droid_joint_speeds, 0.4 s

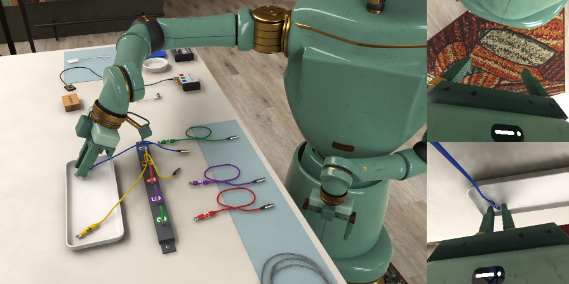R joints 107 69 -83 96 89 -100 104, 637 -495 821, 37 -38 -85, 70 71 -1, 17. L joints 8 1 -50 108 33 -123 91, 285 5 493, 0 0 -100, 0 100 0, 110. Torso joints 119. Camera 1157 27 1379, -75 -32 -58, -39 92 0

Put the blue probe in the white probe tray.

[0.29, -0.05, 0.11, -0.05, 0.51, -0.51, 0.08, 0.71, 0.00, 0.00, 0.00, 0.00, 0.00, 0.00, 0.00, 0.00, 0.000]
